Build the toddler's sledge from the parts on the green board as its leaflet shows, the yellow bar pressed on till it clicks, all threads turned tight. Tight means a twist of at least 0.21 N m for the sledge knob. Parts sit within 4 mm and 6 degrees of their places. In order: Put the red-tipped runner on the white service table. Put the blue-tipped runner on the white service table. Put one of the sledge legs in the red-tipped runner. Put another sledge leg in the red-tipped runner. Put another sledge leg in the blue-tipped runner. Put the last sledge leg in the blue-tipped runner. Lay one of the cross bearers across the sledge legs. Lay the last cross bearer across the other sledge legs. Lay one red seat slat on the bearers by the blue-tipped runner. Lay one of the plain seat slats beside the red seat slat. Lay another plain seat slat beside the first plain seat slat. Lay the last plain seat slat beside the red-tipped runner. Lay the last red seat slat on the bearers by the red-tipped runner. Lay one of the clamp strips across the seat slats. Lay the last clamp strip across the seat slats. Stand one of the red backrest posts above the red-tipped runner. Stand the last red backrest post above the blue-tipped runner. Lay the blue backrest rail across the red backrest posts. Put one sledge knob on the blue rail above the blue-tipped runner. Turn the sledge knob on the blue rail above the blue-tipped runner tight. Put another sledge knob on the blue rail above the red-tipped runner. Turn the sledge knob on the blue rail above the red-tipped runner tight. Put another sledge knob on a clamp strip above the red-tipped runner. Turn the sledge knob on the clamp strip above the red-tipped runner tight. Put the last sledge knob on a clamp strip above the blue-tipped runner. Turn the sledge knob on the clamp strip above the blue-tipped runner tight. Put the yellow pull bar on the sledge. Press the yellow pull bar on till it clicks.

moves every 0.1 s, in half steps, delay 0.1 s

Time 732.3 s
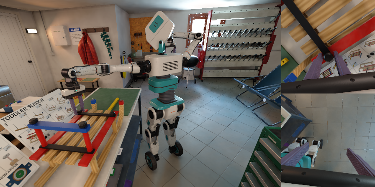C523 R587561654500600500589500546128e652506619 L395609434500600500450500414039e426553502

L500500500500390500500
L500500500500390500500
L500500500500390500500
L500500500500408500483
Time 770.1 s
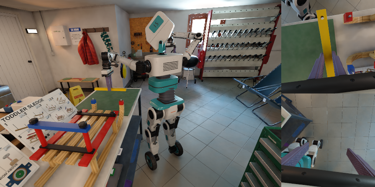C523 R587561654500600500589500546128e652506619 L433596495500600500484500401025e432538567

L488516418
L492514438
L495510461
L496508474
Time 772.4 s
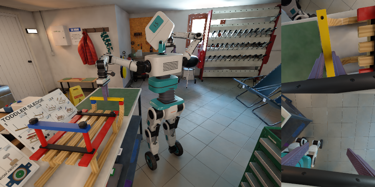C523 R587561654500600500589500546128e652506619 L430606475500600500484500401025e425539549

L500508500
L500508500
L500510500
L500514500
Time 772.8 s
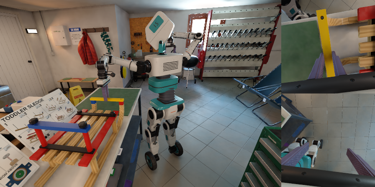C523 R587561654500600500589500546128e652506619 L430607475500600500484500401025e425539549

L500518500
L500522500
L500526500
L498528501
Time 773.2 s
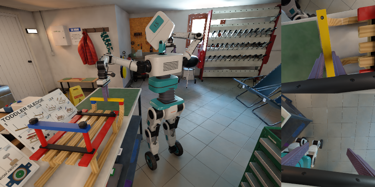C523 R587561654500600500589500546128e652506619 L430608475500600500484500401025e425539549

hold
L498528501
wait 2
L498522501
L498514501
L498508501
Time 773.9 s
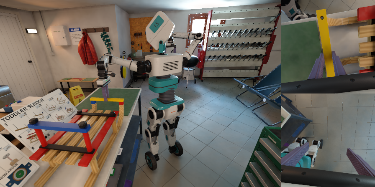C523 R587561654500600500589500546128e652506619 L430608475500600500484500401025e425540549

L498500501
L500496500
L500494500
hold
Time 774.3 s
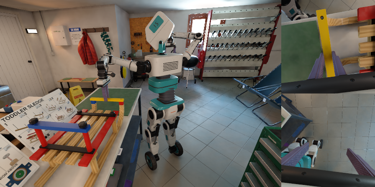C523 R587561654500600500589500546128e652507619 L430608475500600500484500401025e425540550

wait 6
L500496500
L500498500
hold
L500500500
hold
hold
L500500500502498499510
L500500500502498499509
hold
hold
hold
hold
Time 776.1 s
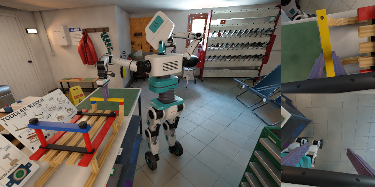C523 R587561654500600500589500546128e652506619 L430608475500600500484500401025e425539550

hold
hold
L501484502500500500500
L501454502
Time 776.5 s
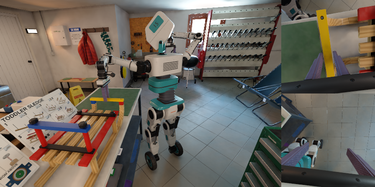C523 R587561654500600500589500546128e652506619 L431606474500600500484500401034e425539549

L498436501
L500434500
L500452500
L500480500
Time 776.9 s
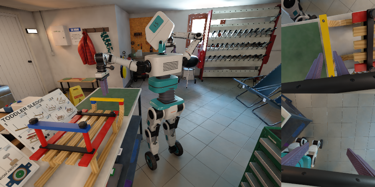C523 R587561654500600500589500546128e652506619 L430593475500600500484500401034e425537549

hold
L500500500
hold
L500500500500500500466
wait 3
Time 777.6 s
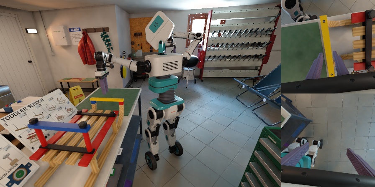C523 R587561654500600500589500546128e652506619 L430593475500600500484500401034e425537549

hold
hold
hold
hold
L500520500
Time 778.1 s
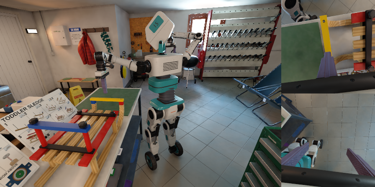C523 R587561654500600500589500546128e652506619 L430593475500600500484500401000e425537549

L500540500
L500544500
L501540502
L501524502
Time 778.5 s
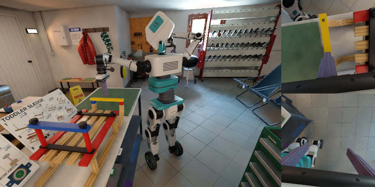C523 R587561654500600500589500546128e652506619 L430601475500600500484500401000e425539549

hold
hold
L500504500e502492495
L500508500
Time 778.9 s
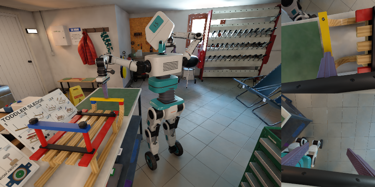C523 R587561654500600500589500546128e652506619 L430603475500600500484500401000e425539550

L500510500
L500510500
L500510500
L500512500
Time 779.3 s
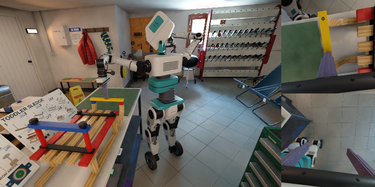C523 R587561654500600500589500546128e652506619 L430604475500600500484500401000e425538550

L500516500
L500522500
L500526500
L500530500
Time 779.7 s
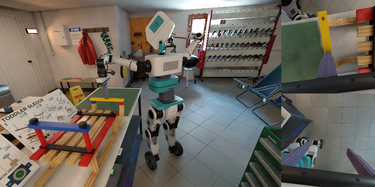C523 R587561654500600500589500546128e652506619 L430604475500600499484499401000e425538550

hold
hold
hold
L499522498
L499516498
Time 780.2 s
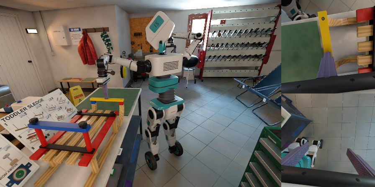C523 R587561654500600500589500546128e652506619 L430604475500600499484499401000e425539550

L500510500
L500502500
L499496498
L499486498
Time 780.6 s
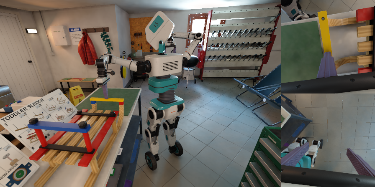C523 R587561654500600500589500546128e652506619 L430604475500600500484500401000e425539550

L502468499
L501456502
L500470500
hold
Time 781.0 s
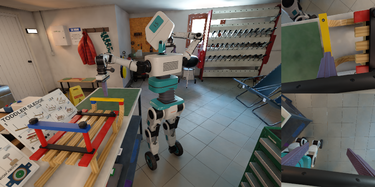C523 R587561654500600500589500546128e652506619 L430598475500600500484500401000e425537550

hold
hold
hold
L513478512500500500517
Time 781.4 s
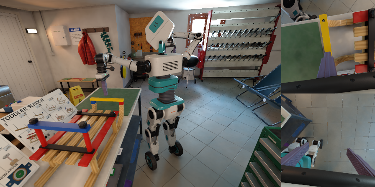C523 R587561654500600500589500546128e652506619 L431597475500600500484500401000e425537549

L528454525500500500540
L541432537500500500540e523460530
L551418544502500499540e534440536
L557414548502500499540e545432540
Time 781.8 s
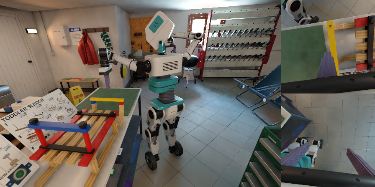C523 R587561654500600500589500546128e652506619 L437585481500600500484500401006e428533553

L553418545502500499540e544442538
L543434536501500497540e546448533
L532452526501500497533e540458525
L516474513e521478513
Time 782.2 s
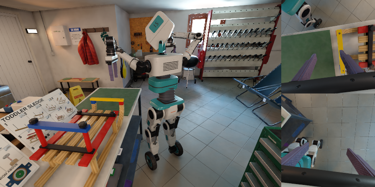C523 R587561654500600500589500546128e652506619 L448569490499600500484500401088e438519562

hold
L500502500
hold
hold
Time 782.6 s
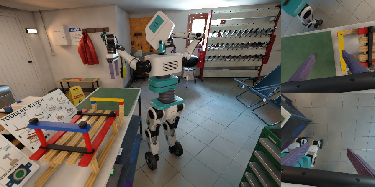C523 R587561654500600500589500546128e652506619 L449567491500600501484501401090e441517563

hold
hold
hold
hold
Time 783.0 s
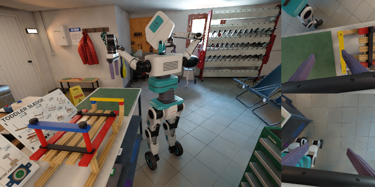C523 R587561654500600500589500546128e652506619 L449567491500600501484501401090e441517563

hold
hold
hold
hold
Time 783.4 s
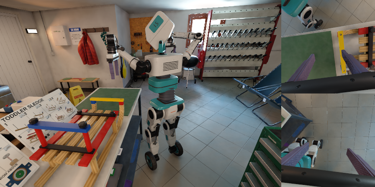C523 R587561654500600500589500546128e652506619 L449567491500600501484501401090e441517563

done
